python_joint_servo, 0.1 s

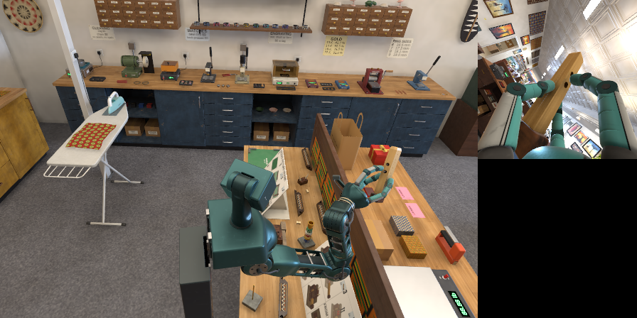R joints -2 61 140 45 -105 54, 539 120 772, 84 24 49, -11 -80 59, 33, tips 0 -14 149, 28 16 153, -25 14 156. Torso joints 796. Base. Camera -84 -586 1411, 14 80 -59, 99 -15 3
arm.servo_j([-0.029, 1.058, 2.437, 0.780, -1.834, 0.947])
arm.gripper.move(0.033)
arm.move_thumb(0.000, -0.014, 0.149)
arm.move_index(0.028, 0.016, 0.153)
arm.move_middle(-0.025, 0.014, 0.156)
torso.move(0.796)
base.move(0.000, 0.000, 0.000)

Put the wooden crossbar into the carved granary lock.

arm.servo_j([-0.042, 0.935, 2.453, 0.843, -1.860, 0.896])
arm.gripper.move(0.019)
arm.move_thumb(0.000, -0.010, 0.147)
arm.move_index(0.028, 0.017, 0.153)
arm.move_middle(-0.016, 0.009, 0.154)
